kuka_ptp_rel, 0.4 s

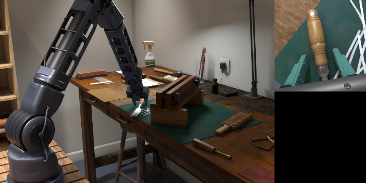R joints -16 32 14 113 -112 -5 -88, 804 312 25, 40 43 -81, 73 -68 0, 52. Camera -81 -1277 597, 46 85 -27, 87 -49 -3

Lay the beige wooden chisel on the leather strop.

PTP_REL {A1 -0.25, A2 -0.07, A3 -0.33, A4 -0.02, A5 -0.04, A6 -0.14, A7 0.14}
GRIP(12.0)
